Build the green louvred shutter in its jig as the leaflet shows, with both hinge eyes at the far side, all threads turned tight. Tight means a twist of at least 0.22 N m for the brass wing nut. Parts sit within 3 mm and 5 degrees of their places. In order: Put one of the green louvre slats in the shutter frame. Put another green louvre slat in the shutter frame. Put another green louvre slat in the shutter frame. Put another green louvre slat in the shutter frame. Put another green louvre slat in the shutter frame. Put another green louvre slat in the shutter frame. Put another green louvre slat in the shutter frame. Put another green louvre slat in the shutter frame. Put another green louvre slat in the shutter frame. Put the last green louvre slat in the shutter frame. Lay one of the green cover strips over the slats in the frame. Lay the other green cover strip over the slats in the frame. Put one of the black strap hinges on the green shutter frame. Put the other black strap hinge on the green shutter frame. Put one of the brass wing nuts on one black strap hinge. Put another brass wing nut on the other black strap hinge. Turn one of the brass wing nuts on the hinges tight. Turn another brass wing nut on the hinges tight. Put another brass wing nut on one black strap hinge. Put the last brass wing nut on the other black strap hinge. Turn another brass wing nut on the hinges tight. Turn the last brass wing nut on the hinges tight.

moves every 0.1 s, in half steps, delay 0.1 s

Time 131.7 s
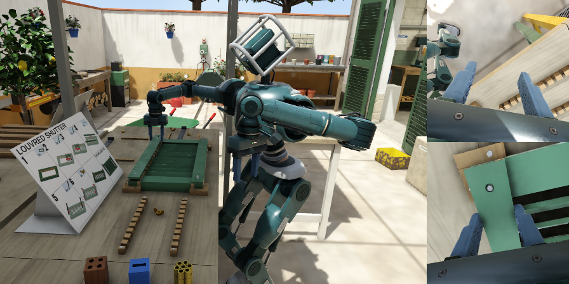C520 R429625614500600501600500498044e465572679 L523596453500600500421500438058e597559451

R500504500497500501500
R500508500
R500510500498498499500
R503510499498496499500
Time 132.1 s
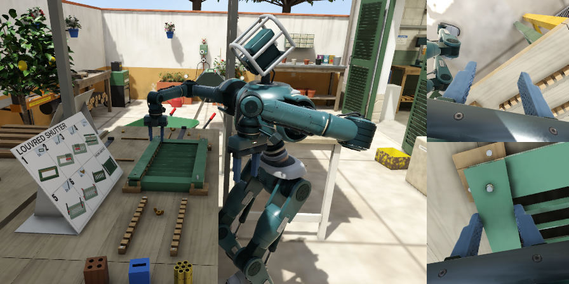C520 R429627614500600500600500498044e465572679 L523596453500600500421500438058e597559451

R503508499497496501500
R503506499500494500500
R503504499500492500500
hold
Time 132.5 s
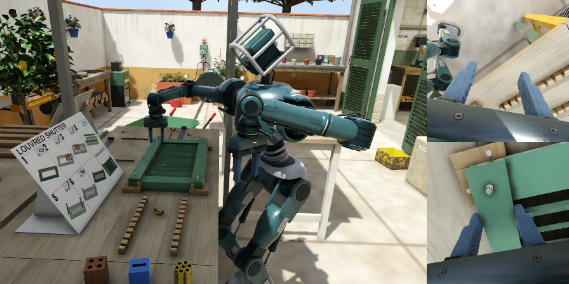C520 R429628614500600499600500499044e465572680 L523596453500600500421500438058e597559451

hold
R503502499500492500514
hold
hold
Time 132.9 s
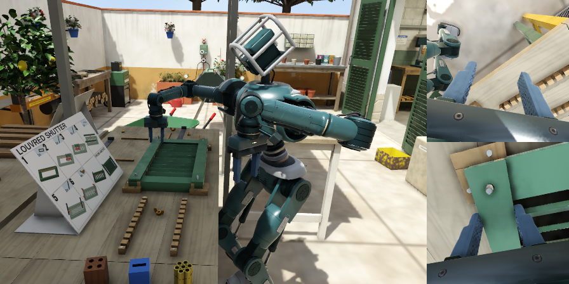C520 R429628613500600499600500500049e465572680 L523596453500600500421500438058e597559451

hold
hold
hold
R500496500
R500488500
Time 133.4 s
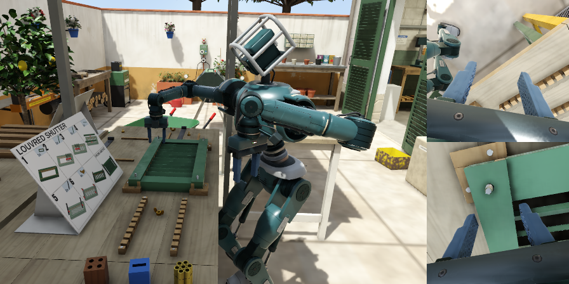C520 R429629613500600499600500502058e465572680 L523596453500600500421500438058e597559451

R501478506
R504468517
R510468540500502500500
R521476568
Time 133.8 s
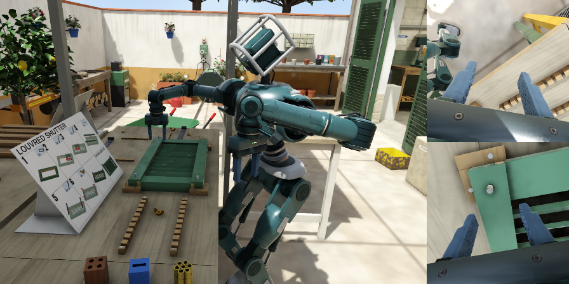C520 R430625614500600499600500502058e467572681 L523596453500600500421500438058e597559451

R529488592501502498487
R533498609
R533502616e603500558 Le500498500
R535504617500502500500
